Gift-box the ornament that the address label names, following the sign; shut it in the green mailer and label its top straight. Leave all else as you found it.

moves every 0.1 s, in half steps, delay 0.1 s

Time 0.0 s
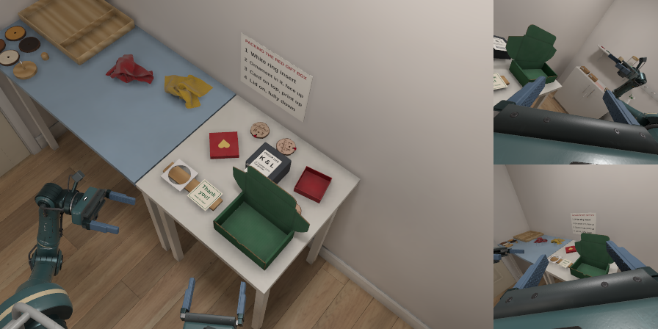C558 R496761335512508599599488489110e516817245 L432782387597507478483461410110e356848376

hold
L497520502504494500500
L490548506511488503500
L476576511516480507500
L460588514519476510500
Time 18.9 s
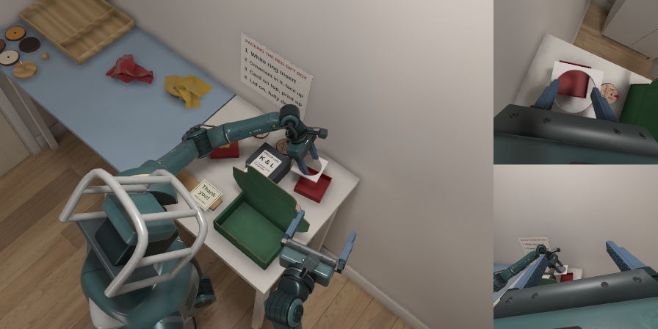C558 R557729358549508587587488452110e541785268 L567820452540589477450500413060e474796456

Le492476517
L501498498e488462526
L501500498500502500500e488458526
L500500497e489456524
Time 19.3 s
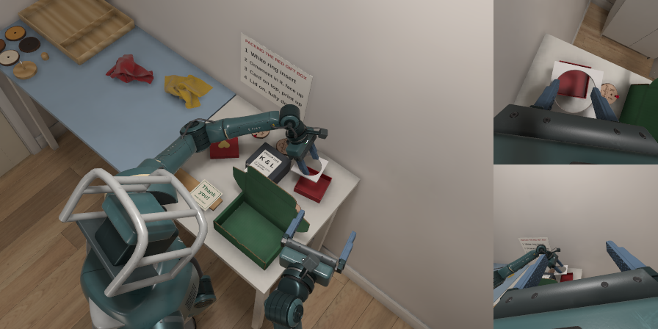C558 R557729358549508587587488452110e541785268 L567820452540589477450500413060e473792459

Le490460520
Le491458518
L501498498e495458516
Le496456515
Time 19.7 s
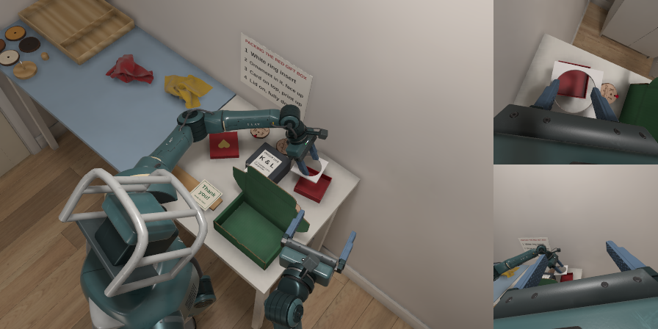C558 R557729358549508587587488452110e541785268 L567820452540589477450500413060e471784463

Le499460512
L501500498e498462509
Le499464507
Le501464506
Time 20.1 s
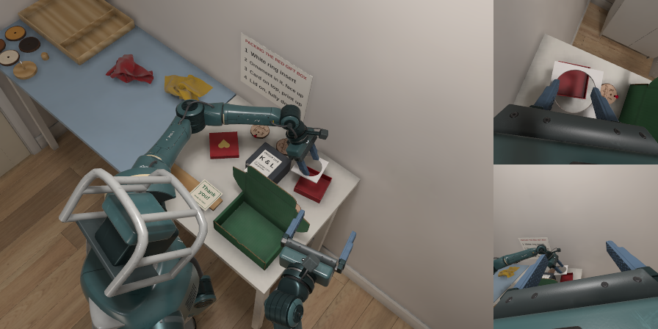C558 R557729358549508587587488452110e541785268 L567820452540588477450500413060e470775466

Le501460506
hold
hold
L500500497502502501500
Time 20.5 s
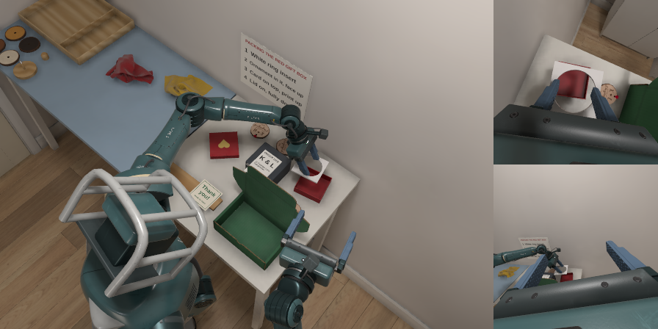C558 R557729358549508587587487452110e541785268 L567820452541588477450500413060e470768467

hold
hold
hold
L515522497507498501500e518496493
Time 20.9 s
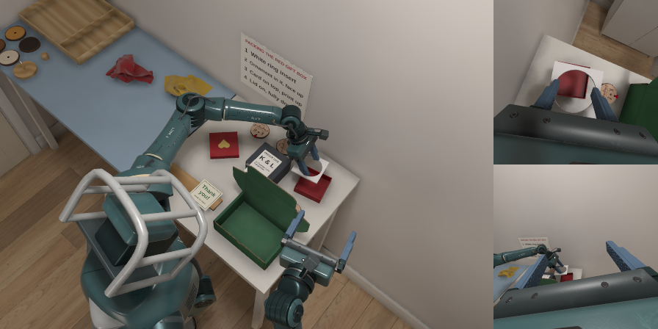C558 R557729358549508587587488452110e541785268 L567820452540589477450500414060e470768467

L531546493516496502500e535504484
L531570493516496502500e538518481
L519580495510496503500e528524484
L508574499
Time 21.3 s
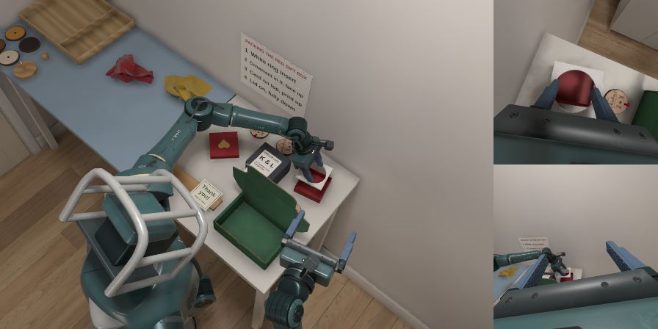C558 R557729358549508587587488452110e541785268 L571831451539591486451507413060e476769464

L504554498
L500534500
L500522500
L500514500
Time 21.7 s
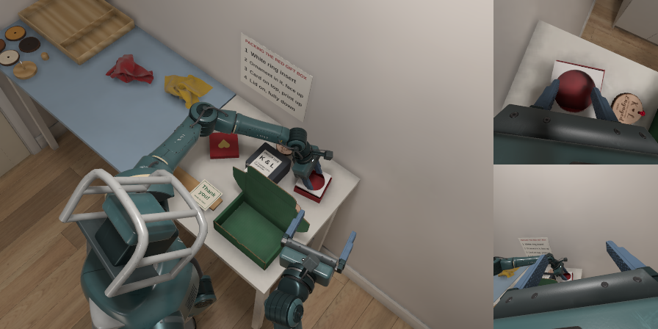C558 R557729358549508587587488452110e542785268 L572841451539591487452508413060e479774462

L500510497
L502504494
L503504490
L503508492496500499500
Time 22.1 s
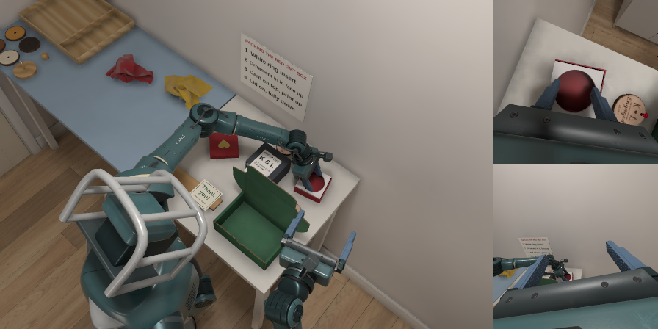C558 R557729358549508587587488452110e542785268 L573843450539591487452508413059e479775462

L502510497491500498500
L500514500490500497500
L499520502488500496500
L500522503490500497500
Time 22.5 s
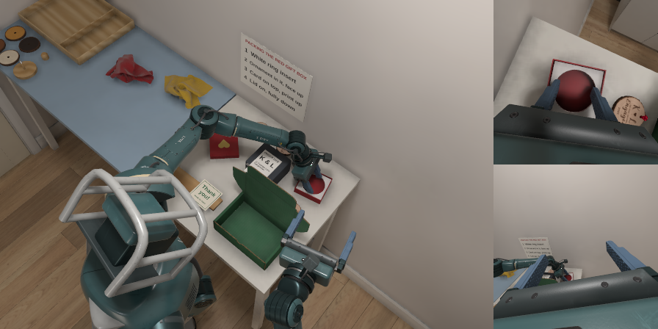C558 R557729358549508587587488452110e542785268 L573845449540590482452504412059e479776462

L499522502491500498500
L500516500
L500512500498500499500
L500506500498500499490
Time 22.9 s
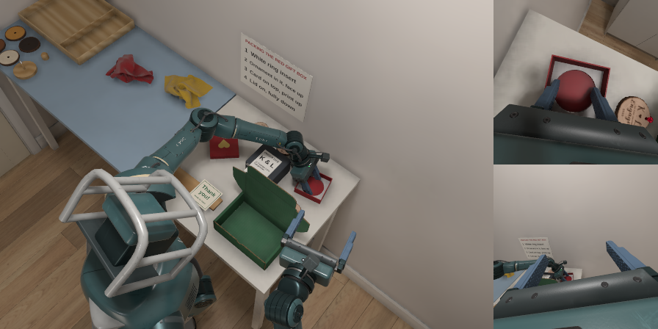C558 R557729358549508587587487452110e542785268 L573849450542588478452501412060e478779461

hold
hold
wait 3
L497490498500500503500
L497476498
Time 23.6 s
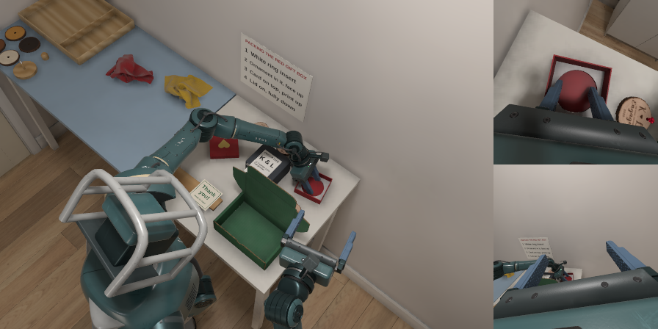C558 R557729358549508587587488452110e542785268 L573849450542588477452500412050e478779461

L500456500502502501500
L498448499502504501539
L489456489502512501500
L478474476502522501500
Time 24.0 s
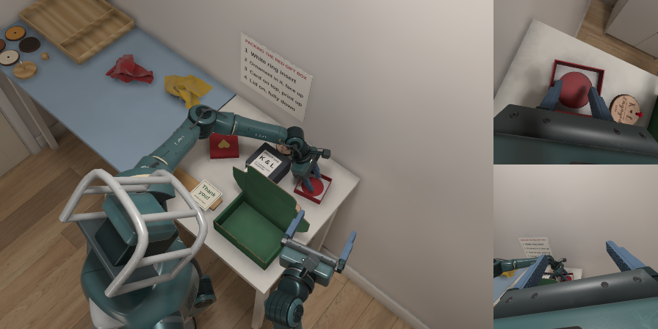C558 R557729358549508587587488452110e542785268 L572841449541588478451501413050e477776462

L465490463503532502500
L459500455505538504500
L457504451505540504500
L460504454505542504500
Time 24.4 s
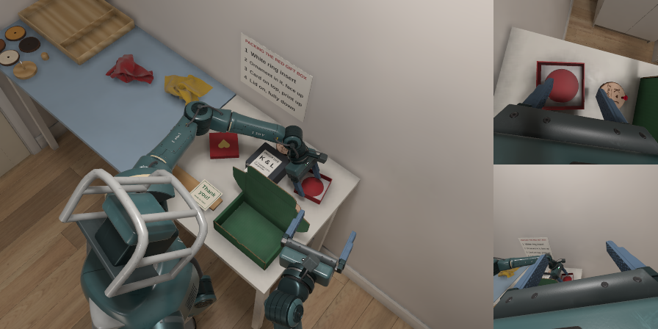C558 R557729358549508587587488452110e542785268 L566838442534590472434501425086e475775464

L465502460502542504500
L468500463504540505500
L467498467505540504500
L468498470505538504500
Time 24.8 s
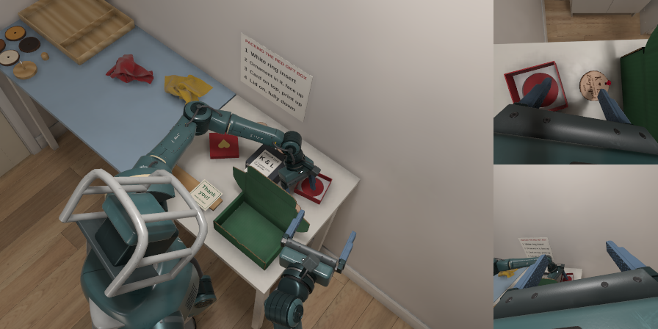C558 R557729358549508587587488452110e542785268 L559839433522591466415501447088e474775464

L470498477503532502500
L473500482503524502500
L483500492502514501500
L494500498
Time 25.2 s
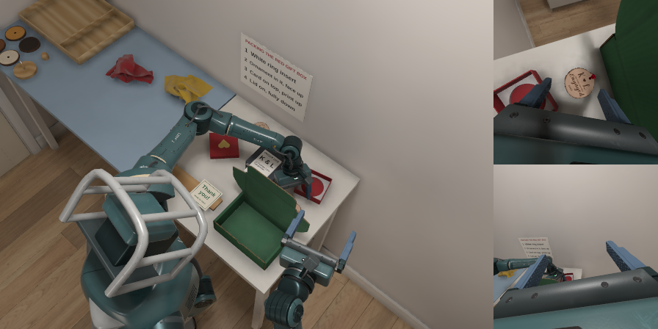C558 R557729358549508587587488452110e542785268 L552839428511593465405500470088e474774464

L500500500499500502500
hold
hold
hold
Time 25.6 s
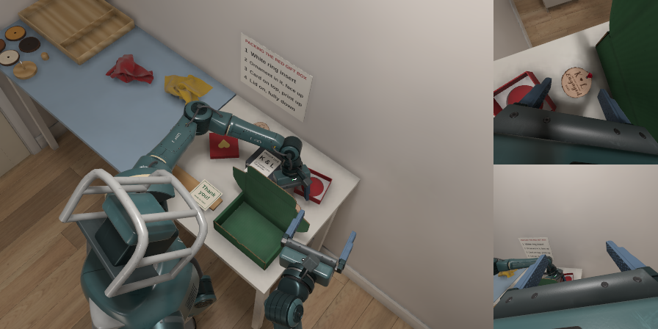C558 R557729358549508587587488452110e542785268 L552839428510593464404499470088e475774464

L500520490
L499538479500498497500e506510495
L498544480e506510495
L500534490
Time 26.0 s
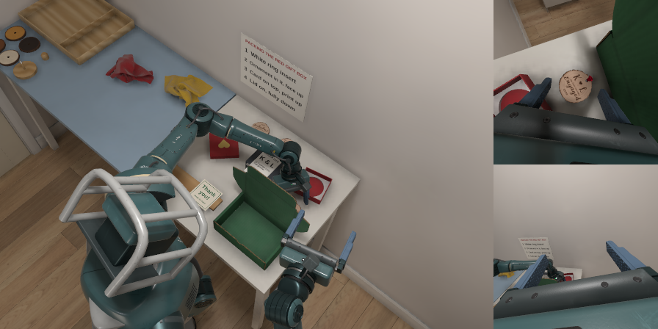C558 R557729358549508587587488452110e541785268 L552844425511593464405500470088e475776464

L500528497
L501524498
L500516500
hold
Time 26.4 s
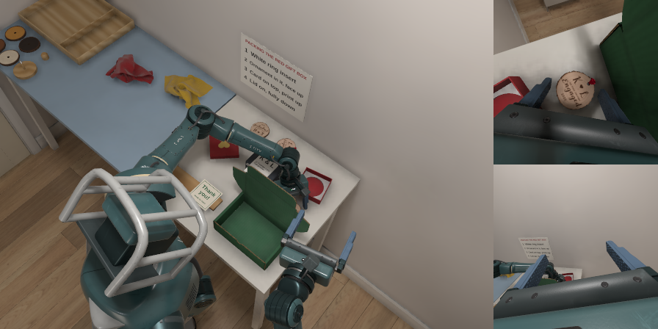C558 R557729358549508587587488452110e541785268 L552849424512593464405500470088e476778463

hold
L500500500500500500495
hold
hold
L500500500500500500495
